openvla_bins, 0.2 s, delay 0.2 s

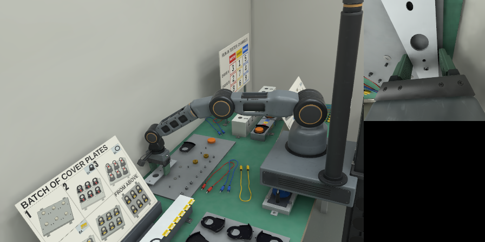R -98 224 1510, 11 89 43, -85 -14 50, 62. Base. Camera 878, -11 -89 -44

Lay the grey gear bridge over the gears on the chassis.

128 126 127 128 128 128 119 128 128 128
